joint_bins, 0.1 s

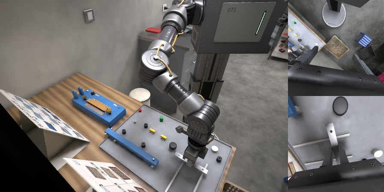R joints 74 25 -102 78 -68 -12 86, 548 -226 47, 2 -1 -100, -83 56 -2, 19. L joints 136 20 -87 140 -64 41 -140, 297 114 466, 0 0 -100, 0 100 0, 110. Torso joints 890. Camera 922 -393 714, -77 -5 -64, -5 100 -2

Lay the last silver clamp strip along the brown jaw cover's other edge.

132 141 124 148 128 123 134 0 128 129 128 128 128 129 127 255 127
